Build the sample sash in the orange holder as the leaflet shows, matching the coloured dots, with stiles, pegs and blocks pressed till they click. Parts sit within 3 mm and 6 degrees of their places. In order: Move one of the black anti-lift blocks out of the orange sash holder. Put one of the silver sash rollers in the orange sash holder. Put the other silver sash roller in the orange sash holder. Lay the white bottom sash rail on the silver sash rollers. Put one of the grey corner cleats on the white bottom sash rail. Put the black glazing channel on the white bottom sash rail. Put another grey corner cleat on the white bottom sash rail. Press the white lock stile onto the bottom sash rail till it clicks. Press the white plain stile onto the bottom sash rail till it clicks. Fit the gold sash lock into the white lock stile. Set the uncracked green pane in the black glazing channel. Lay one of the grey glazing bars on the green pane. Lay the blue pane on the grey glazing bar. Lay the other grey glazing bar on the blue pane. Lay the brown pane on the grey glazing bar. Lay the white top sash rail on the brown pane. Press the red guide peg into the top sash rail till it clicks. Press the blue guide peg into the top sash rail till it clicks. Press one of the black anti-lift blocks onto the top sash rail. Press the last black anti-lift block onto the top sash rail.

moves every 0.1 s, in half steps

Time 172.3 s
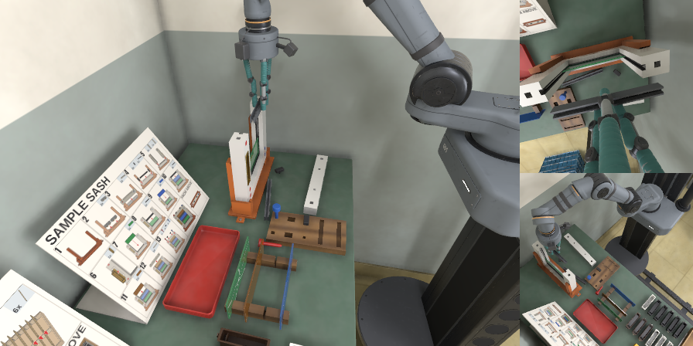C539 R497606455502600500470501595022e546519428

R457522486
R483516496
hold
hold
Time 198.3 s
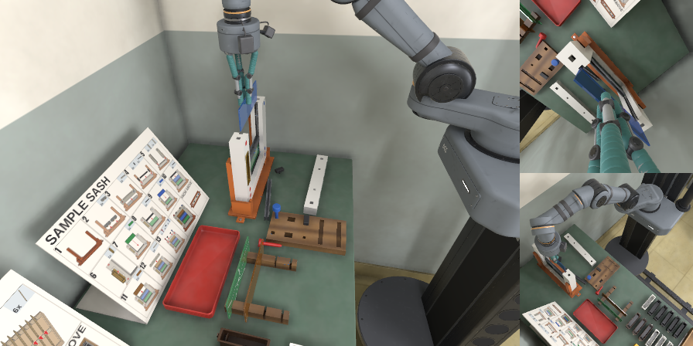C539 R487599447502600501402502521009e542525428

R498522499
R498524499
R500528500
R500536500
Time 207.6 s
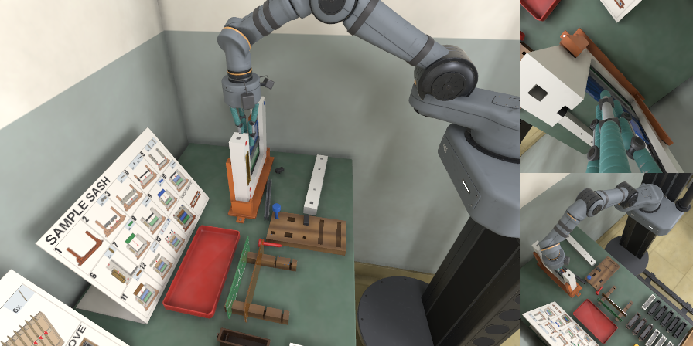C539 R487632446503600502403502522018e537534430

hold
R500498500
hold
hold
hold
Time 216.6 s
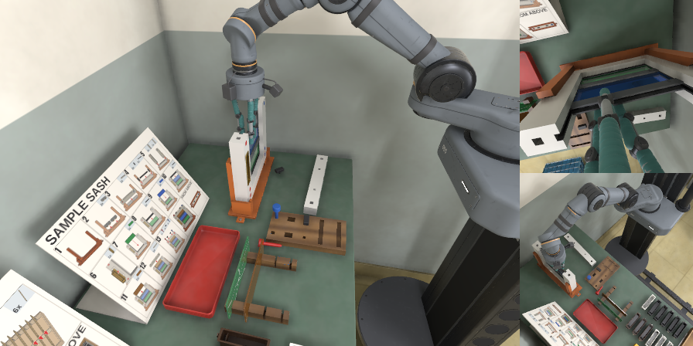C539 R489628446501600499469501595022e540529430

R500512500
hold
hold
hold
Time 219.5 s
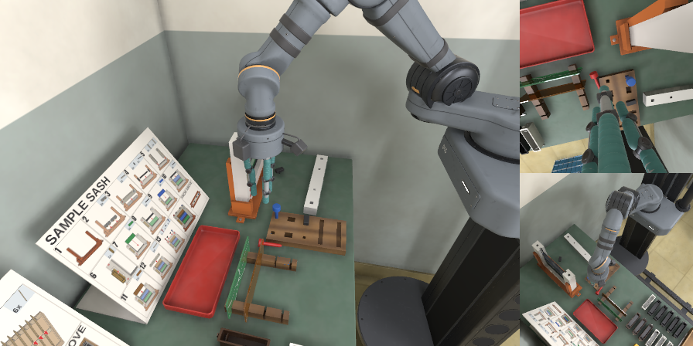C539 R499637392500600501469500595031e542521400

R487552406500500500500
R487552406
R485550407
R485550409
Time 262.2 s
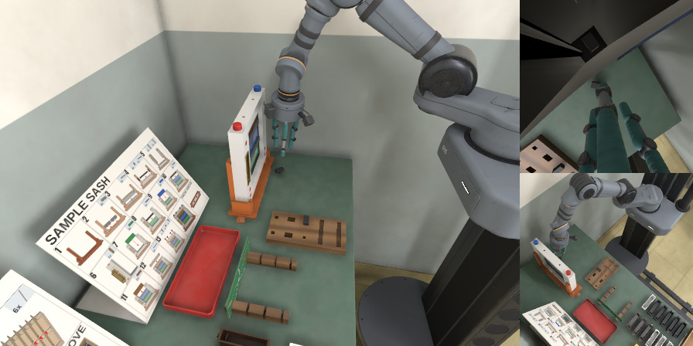C539 R516655468497600509508491599042e548532446

R496552501481488490500
R498530500488492495500
hold
hold
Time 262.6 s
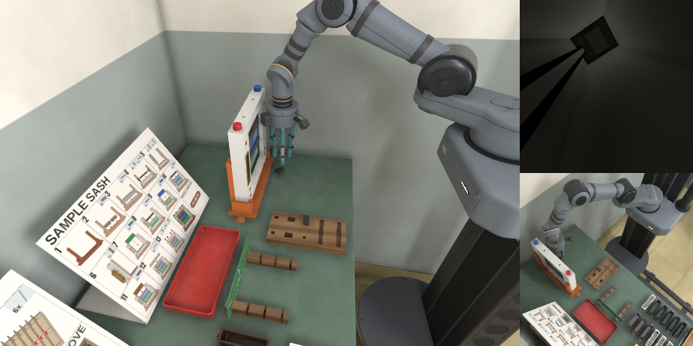C539 R516663468502600499502501600042e545541451

hold
hold
hold
R500522500500502500500
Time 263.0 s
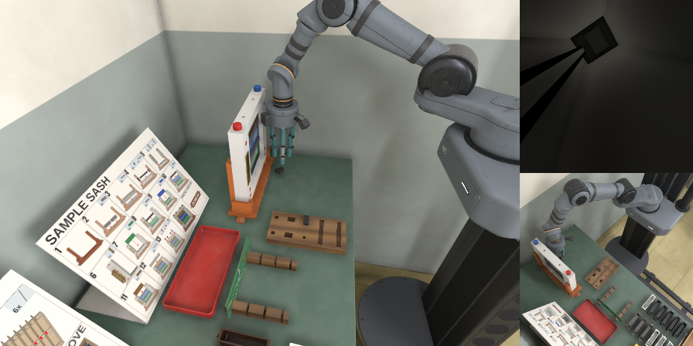C539 R516663468501600500502500600042e545541451

R500544500500504502500
R498550500500504502500
R499542502
R500536500
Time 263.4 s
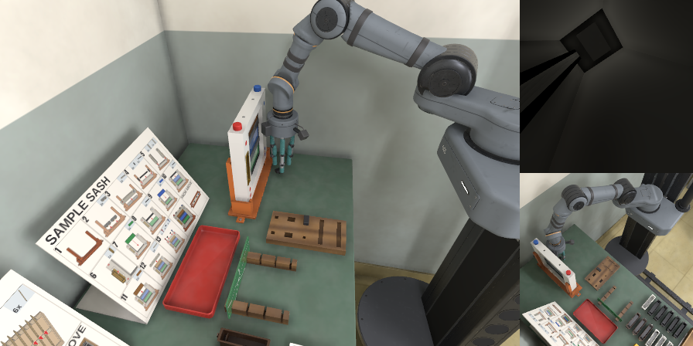C539 R516673469501600499504500600042e543548452

R500532500
R500520500
hold
hold
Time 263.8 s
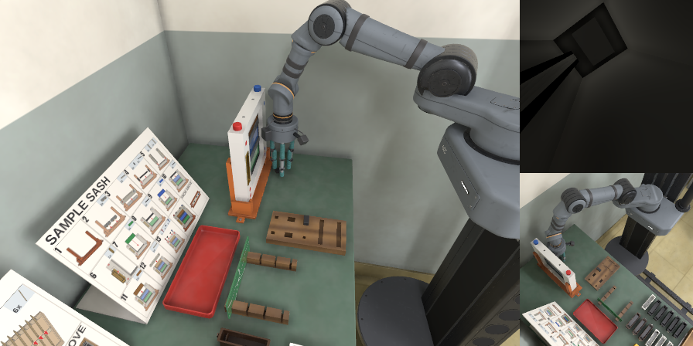C539 R516676468500600500504500600042e542552453

R500498500500500500460
R500500500500500500460
R500500500500500500460
R500500500500500500462
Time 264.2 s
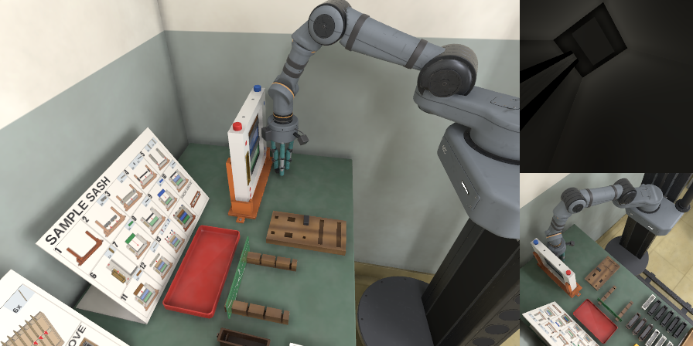C539 R516676468500600500504500600027e542551453

hold
hold
hold
hold
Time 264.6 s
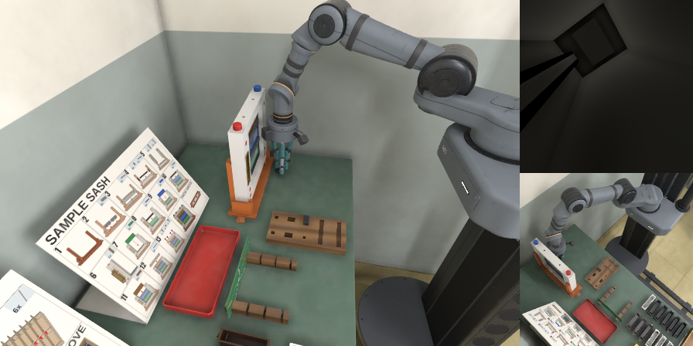C539 R516676468500600500504500600019e542551453

hold
hold
hold
R500472500
R502446500
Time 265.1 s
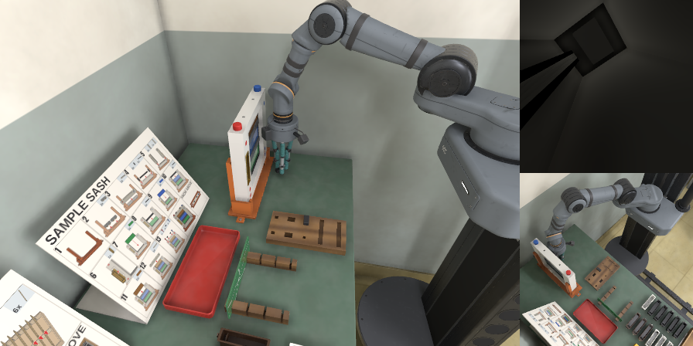C539 R516674469500600500504500600019e542550452

R516436498500496500500
R529438493500490498500
R522430482500482498500
R509418469500474498500
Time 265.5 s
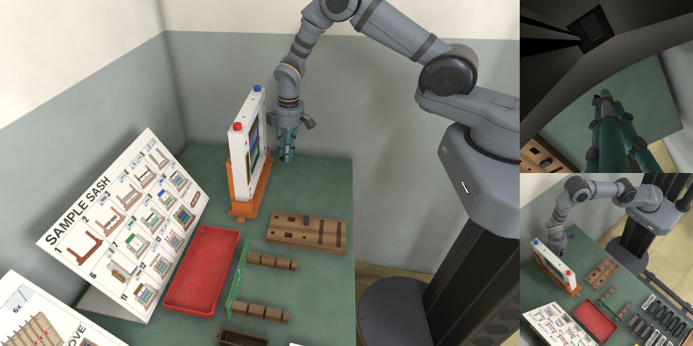C539 R520660467500600500497500600019e548536450

R494410460499472496500
R481408457499474496500
R473406459500474498500
R473406459498472499500
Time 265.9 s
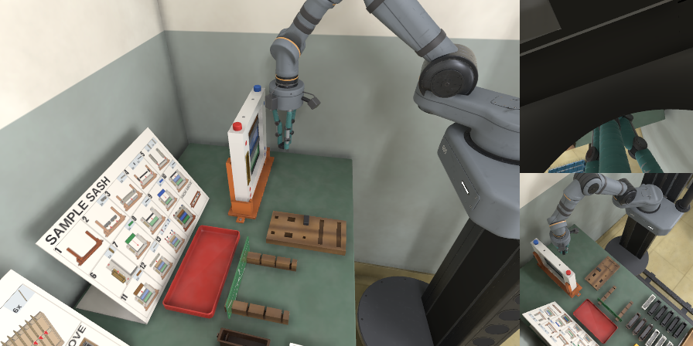C539 R517640459501600501477500597019e553523440

R473406459498472499500
R473406459500474498500
R473406457500474500500
R473406457500474500500
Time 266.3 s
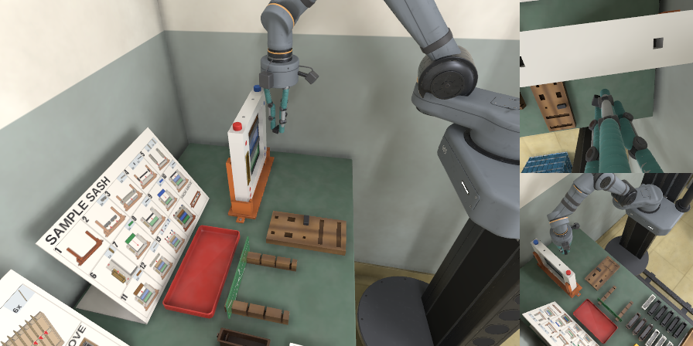C539 R511620450501600500459500591019e558515431

R473406457500472498500
R471408460498472499500
R456416466498470499500
R438432476500470498500
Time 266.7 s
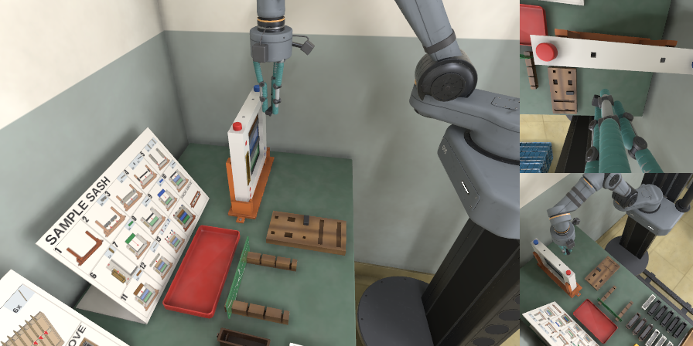C539 R504600442501600500440501580019e559512425

R420466495500472500500
R415500507500476500500
R435520512500482500500
R461526508500490502500
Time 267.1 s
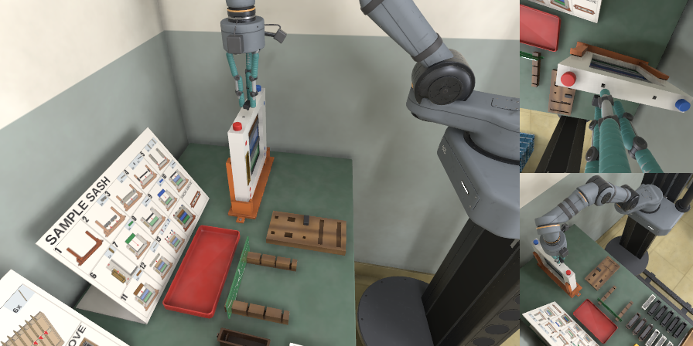C539 R489598442503600499427502569019e544522425

R484516504
hold
hold
R498502500
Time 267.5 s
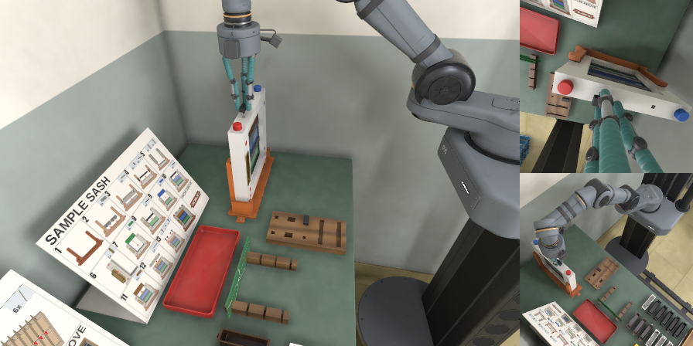C539 R487599443501600500426501568019e543524425

hold
R500506500
R500510500
R500512500
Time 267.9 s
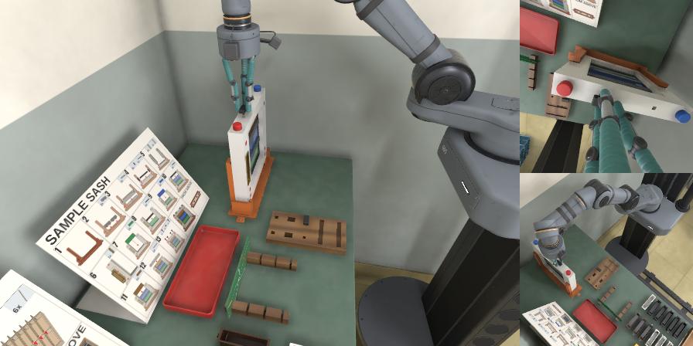C539 R487601443501600500426501568019e543524426

R500510500
R500508500
R500506500
R500504500
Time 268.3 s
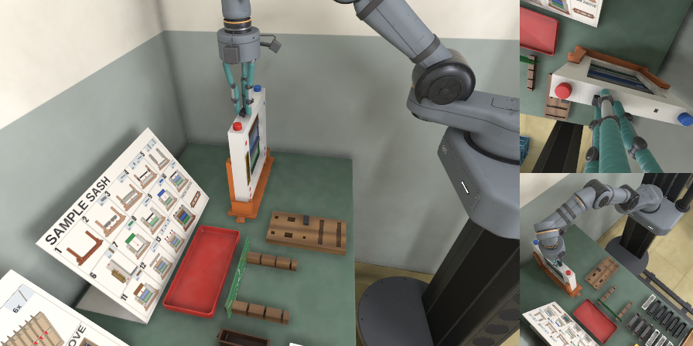C539 R487603443501600500426501568019e543524426

hold
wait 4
R500498500
hold
hold
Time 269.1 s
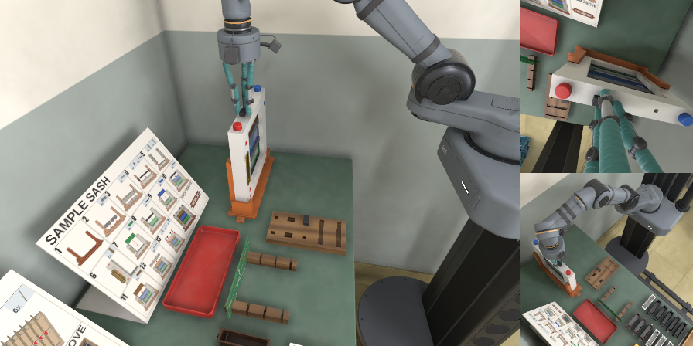C539 R487602443501600500426501568019e543524426

hold
R500508500
R500516500
R500518500
R500516500
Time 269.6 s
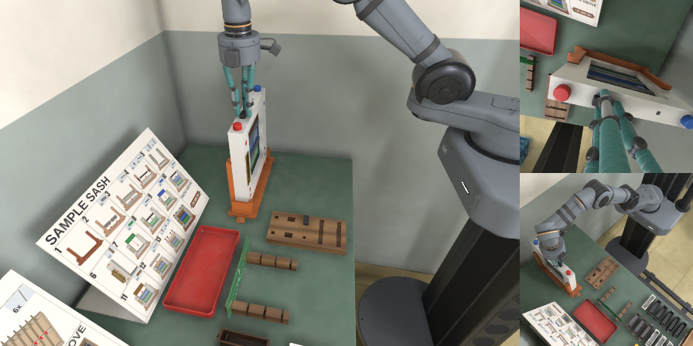C539 R487604443501600500426501568019e543524426

R500520500
R500526500
R498526500
hold
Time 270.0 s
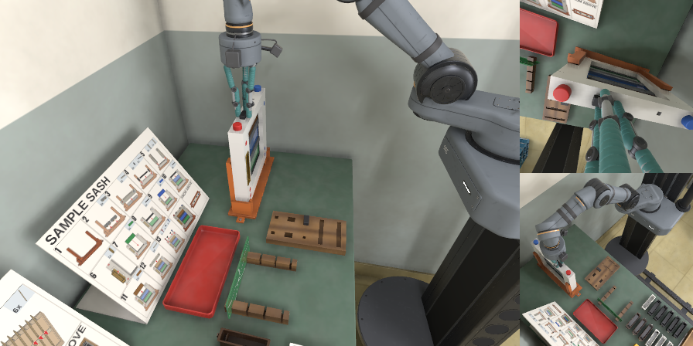C539 R487605443500600500426500568019e543524426

hold
R500518500
R500510500
R500502500
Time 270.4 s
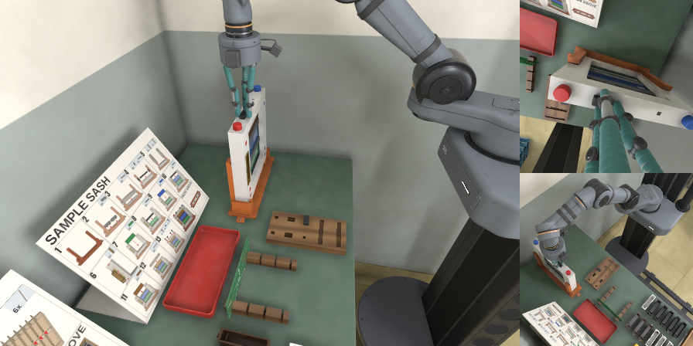C539 R487605443501600499426501568019e543524426

R500494500
hold
R500494500
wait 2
R500496500
R500498500
